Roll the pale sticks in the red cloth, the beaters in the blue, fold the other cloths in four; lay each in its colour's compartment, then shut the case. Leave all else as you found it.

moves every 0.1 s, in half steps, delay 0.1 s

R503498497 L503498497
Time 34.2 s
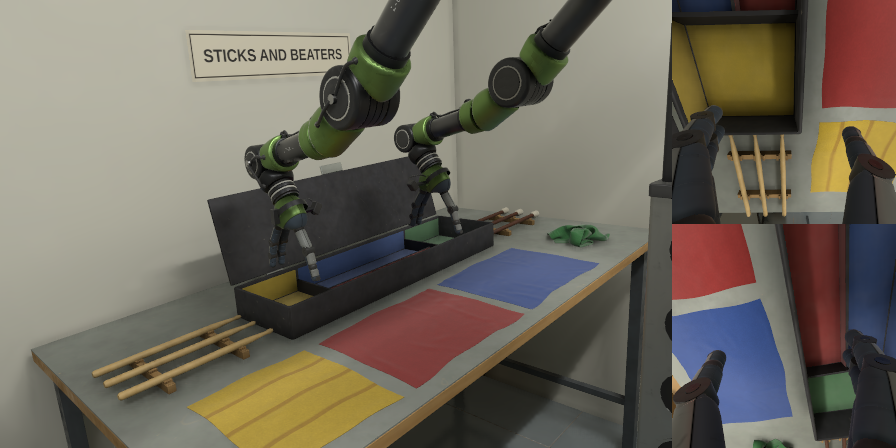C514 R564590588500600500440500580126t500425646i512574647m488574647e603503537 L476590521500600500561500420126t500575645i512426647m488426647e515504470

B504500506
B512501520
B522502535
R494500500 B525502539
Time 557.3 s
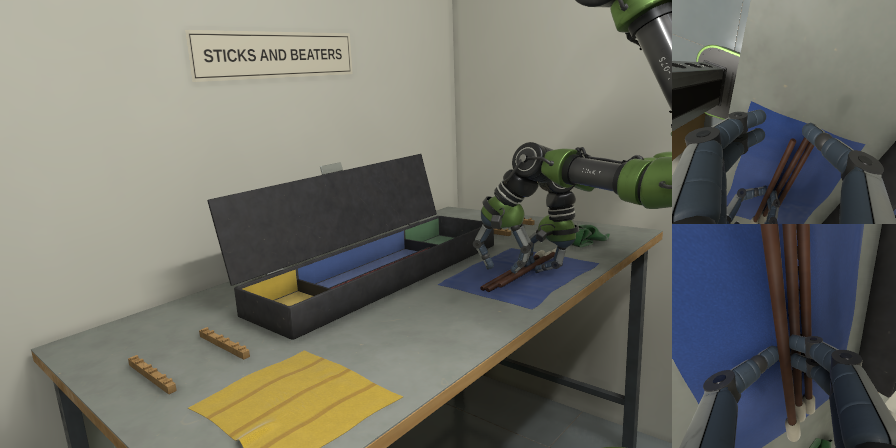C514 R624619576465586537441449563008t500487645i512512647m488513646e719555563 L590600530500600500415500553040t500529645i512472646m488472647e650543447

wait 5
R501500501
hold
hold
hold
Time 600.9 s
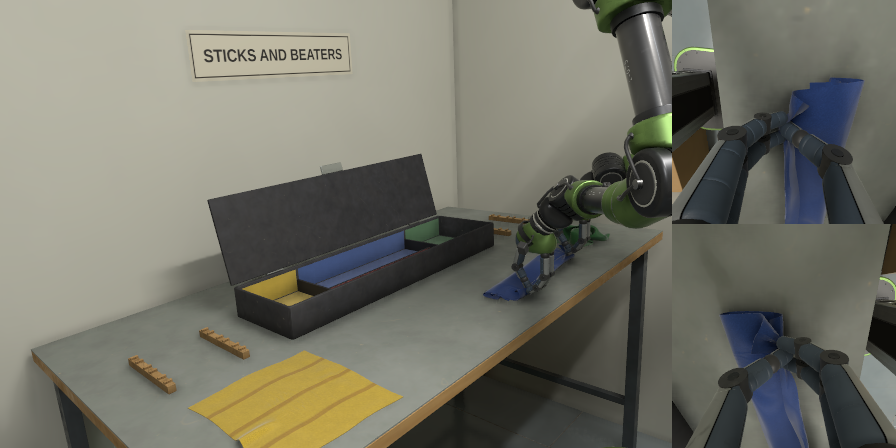C514 R654616594493599507568510427000t500501643i512501645m488502645e749543547 L609619540493599507432490572000t500504646i512495647m488496647e625543440

R508502491 L500502500499500499500
R509504489
R511506488 L500502500499500499500
R510506491499500499500 L500502500499500499500
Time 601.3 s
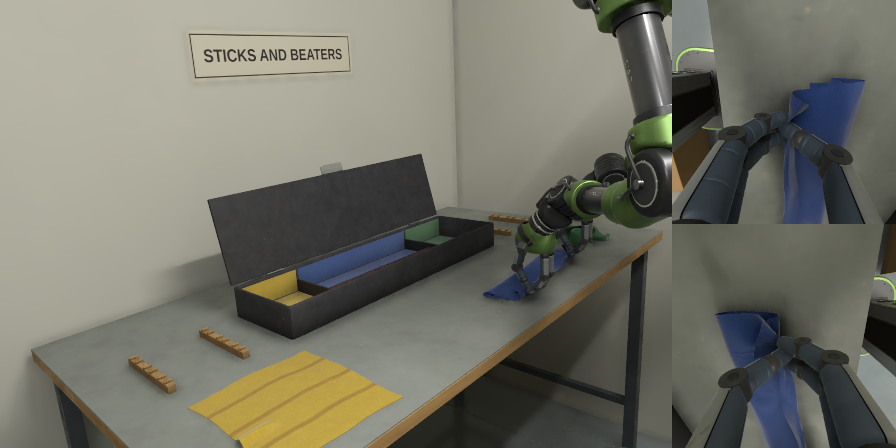C514 R656617592493599507568510427000t500501643i512501645m488502645e751542548 L609619540493600507432491573000t500504646i512495647m488496647e626543441

R510508491497500497500 L500502500497500497500
R509510492 L499502501
R508510491497500497500 L499502501
R505508493497500497500 L499502501499500499500
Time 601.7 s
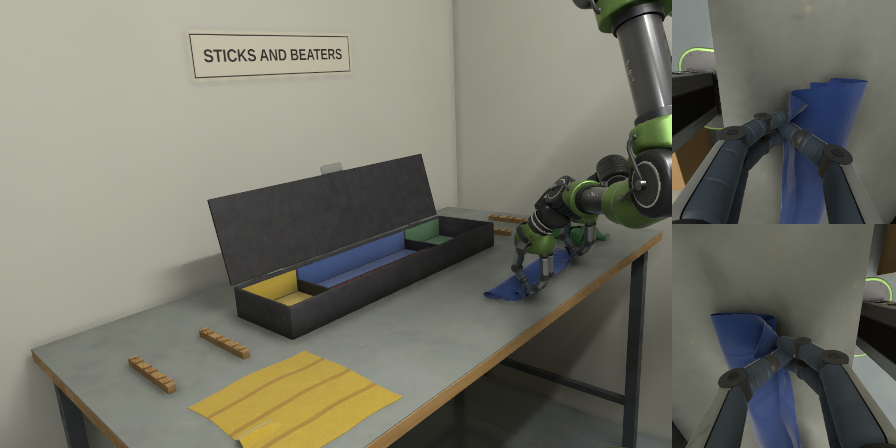C514 R657618591494600506568509427000t500501643i512501645m488502645e752542548 L609619540495600506432492573000t500504646i512495647m488496647e627543441

hold
R501502499
hold
hold
hold
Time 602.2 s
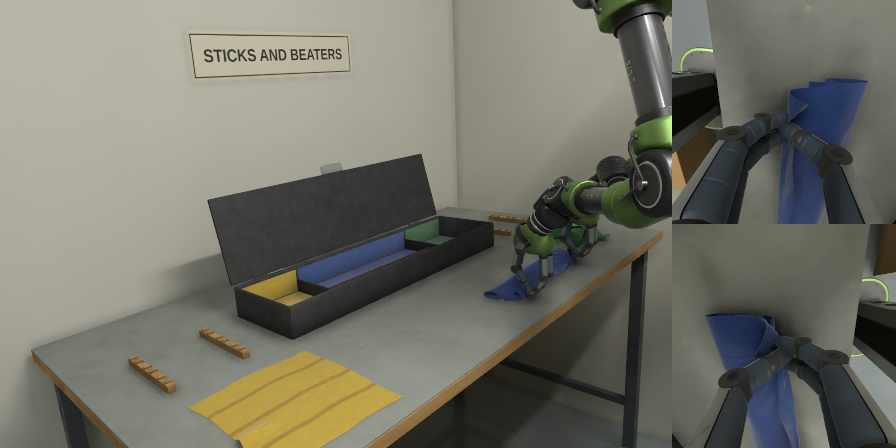C514 R658619590495600505568507427000t500501643i512501645m488502645e752542548 L609620540495600505432493573000t500504646i512495647m488496647e627543441

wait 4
Rt500521486i500482490m500482490 L501500499t500472482i500523487m500523487
R501500499499500499500t500510492i500491494m500491494 Lt500483489i500514492m500513492
R503500497t500493500i500505499m500505499 L503500497499500499500t500501497i500499498m500498498
R503500497t500483502i500513501m500513501 L503500497t500511500i500490500m500490500
R504500496499500499500t500484503i500512502m500512502 L503500497497500497500t500513501i500489500m500489500
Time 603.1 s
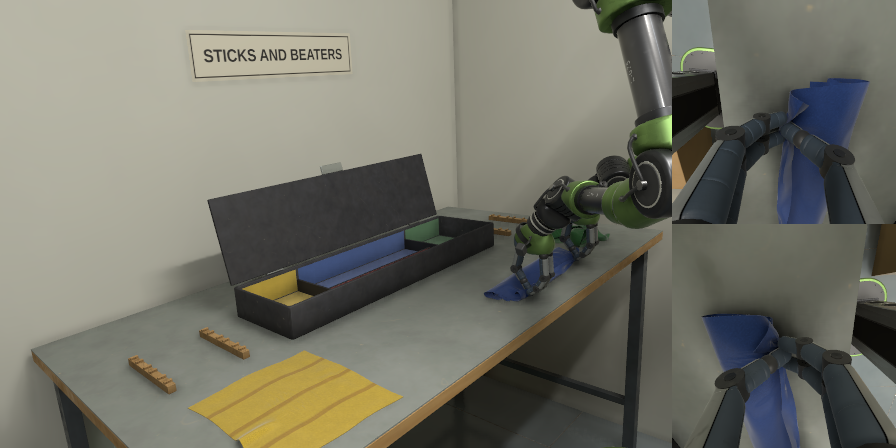C514 R658619590496600505568506427000t500498642i512503644m488504644e752542548 L609620540496600505432494573000t500505644i512494646m488494646e627543441

Rt500488503i500510502 L503500497t500512502i500489501m500489501
R503498495497500497500 L503498497t500505500i500496500m500496500
Rt500498501 L504498496497500500500t500501500
R502500496 Lt500499500m500501500
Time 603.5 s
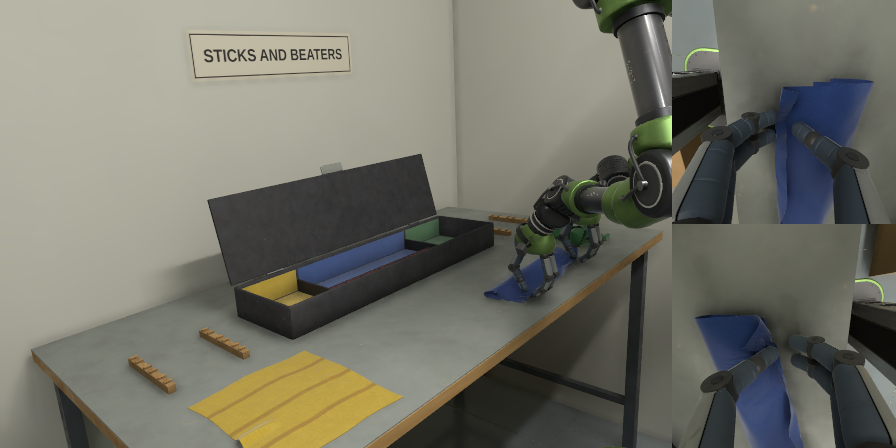C514 R659619589497600504568505427013t500484645i512515646m488515647e752542549 L610619540497600504432495573016t500517645i512484647m488484646e627543441

R503500497499500499500 L503500497499500499500t500499500
L501500499499500499500
hold
L500500500
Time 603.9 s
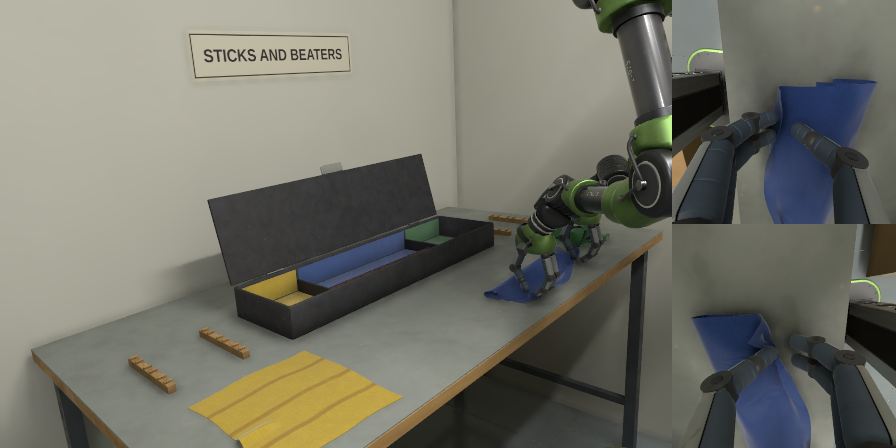C514 R659619589498600503568504427014t500484646i512515646m488515647e752542549 L610619539497600503432496573015t500517645i512484647m488485646e627543441

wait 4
R503500500 L500500497
R507502499497500500500 L503500495499500499500
R513502499496500498500 L506502489
R517502498 L508502488497500497500
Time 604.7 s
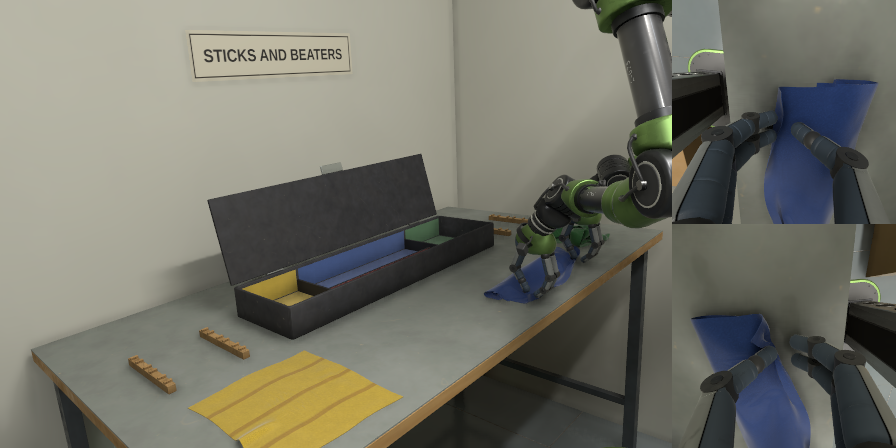C514 R660619589498600503568504427014t500484646i512515646m488515647e752542548 L610620539498600502432497573015t500517645i512484647m488485646e627543441

R519502497497500497500 L509504486497500497500
R519504497497500497500 L509502486497500497500
R520504498 L511502485497500497500
R520504498 L511502485
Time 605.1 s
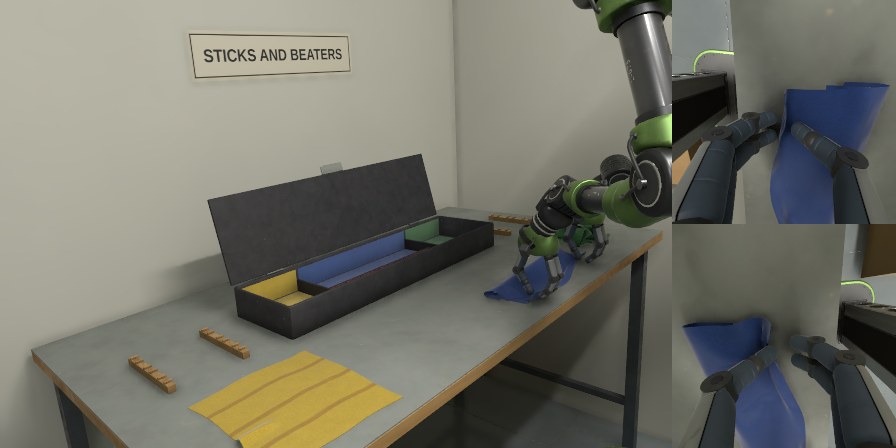C514 R663619588499600500568501427014t500484646i512515646m488515647e753541545 L612620536499600501432499573015t500517645i512484647m488485646e626542440

R520502498 L511502485
R519502497 L511500485
R520502496 L509496486
R520502496 L508492488
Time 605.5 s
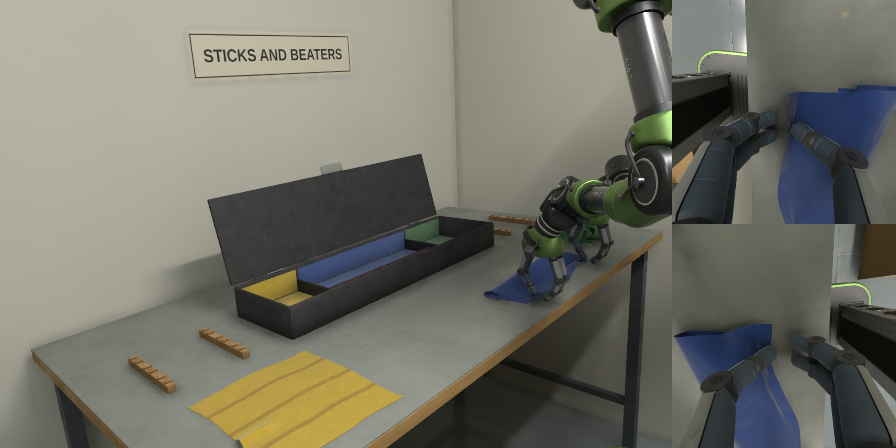C514 R666620588500600500568500427014t500484646i512515646m488515647e755539543 L614620534500600500432500573015t500517645i512484647m488485646e624541438

R514490498 L505482493
R507476499 L500470500
R489464499 L492464515
R469460498 L484462527
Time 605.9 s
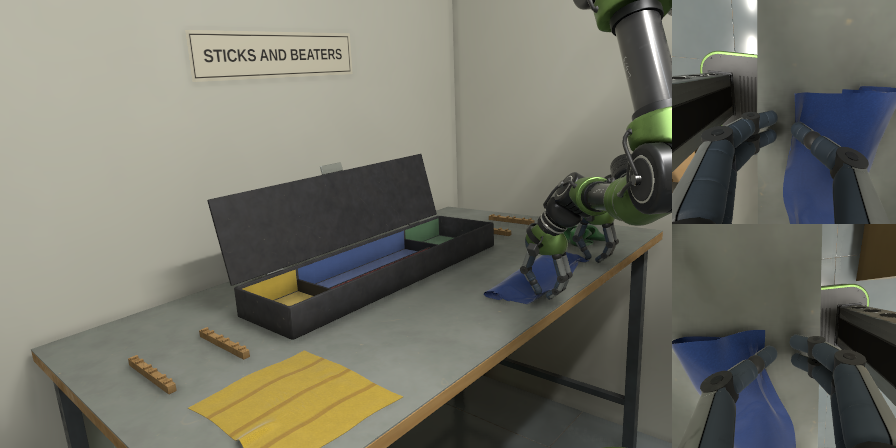C514 R669618587500600500568500427014t500484646i512515646m488515647e757537541 L615617533500600500432500573015t500517645i512484647m488485646e624540436

R448462501 L478466541
R435466502 L476468548
R428470503 L474472552
R425472503 L473476551
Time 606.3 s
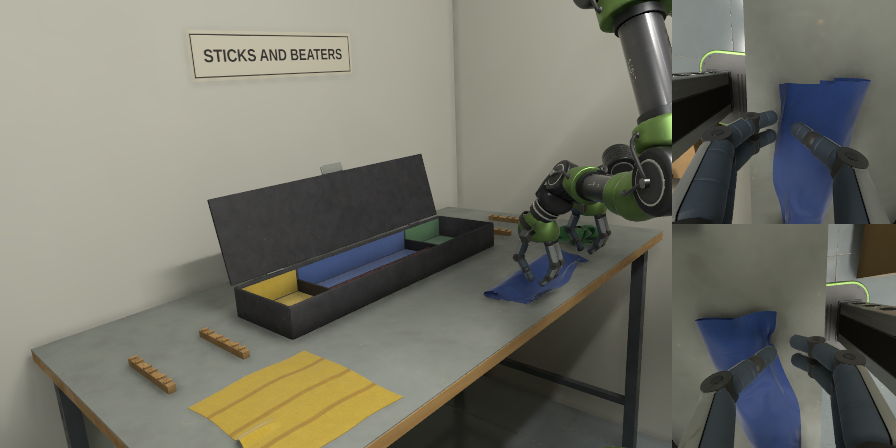C514 R660611587500600500568501427014t500484646i512515646m488515647e752542549 L611611539500600500432500573015t500517645i512484647m488485646e629544442

R428480503 L473486548
R430490506 L472496544
R434498507 L472502544
R439502509 L473504542
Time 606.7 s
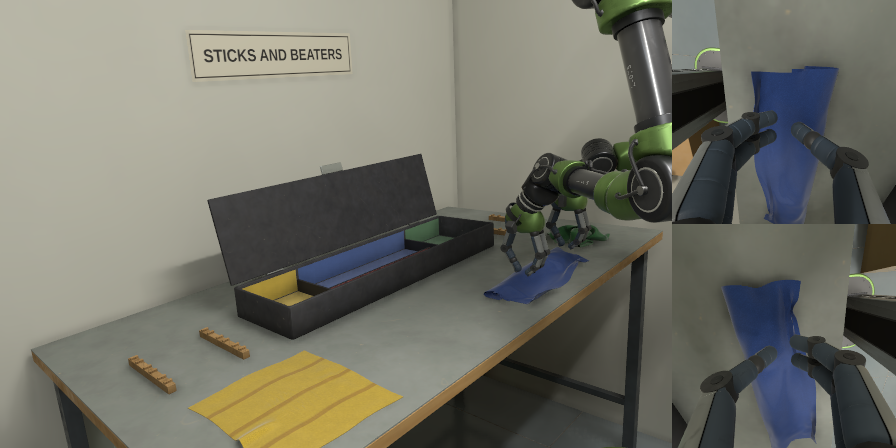C514 R648608588500600500568500427014t500484646i512515646m488515647e742548555 L606609548500600500432500573015t500517645i512484647m488485646e631548451

R448502508 L477504537
R460502506 L481504527
R476500503500500500500 L489502515
R490500501
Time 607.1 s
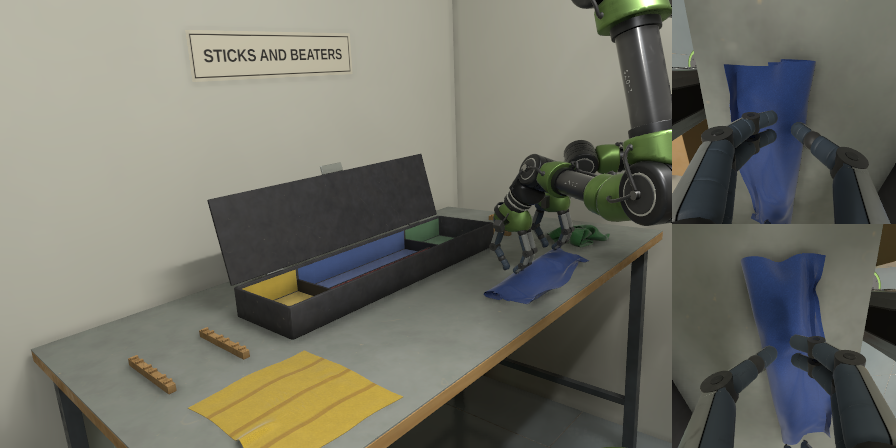C514 R640609589500600500568500427014t500484646i512515646m488515647e736550556 L602610553500600500432500573015t500517645i512484647m488485646e632550456

hold
hold
hold
hold
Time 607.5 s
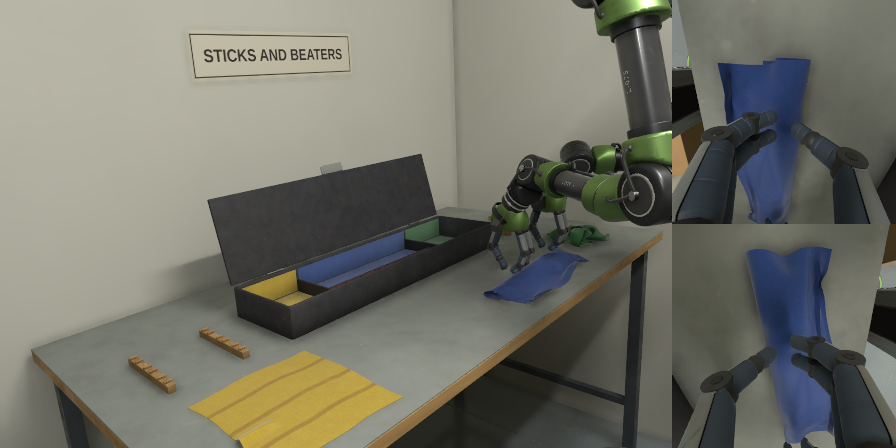C514 R638609590500600500568500427014t500484646i512515646m488515647e734551557 L602610554500600500432500573015t500517645i512484647m488485646e632550457

Rt500492500i500508500m500508500 L500500500t500509500i500492500m500491500
Rt500483500i500517500m500517500 Lt500517500i500483500m500483500
R501500499t500476500i500524500m500524500 Lt500521500i500479500m500478500
Rt500477500i500524500m500524500 Li500484500
L501500499
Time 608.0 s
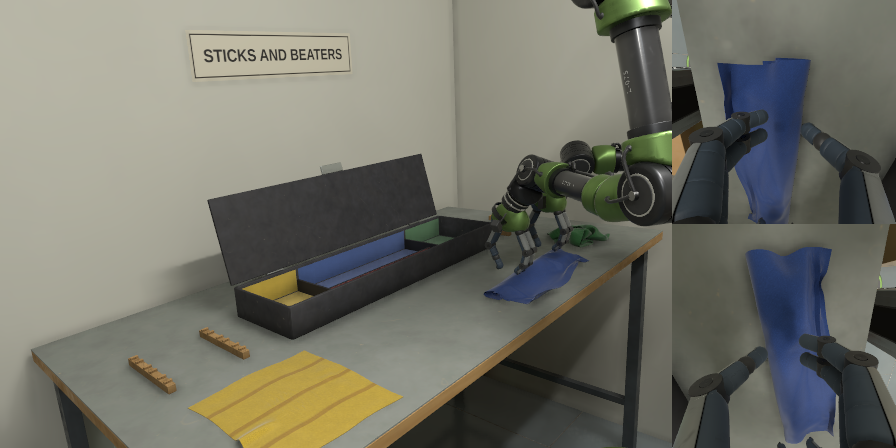C514 R638609590500600500568500427050t500465646i512533647m488533647e734551557 L602610554500600500432500573049t500534646i512468647m488468647e632550457

hold
hold
hold
R500500500 L500500500
R500502500 L500502500
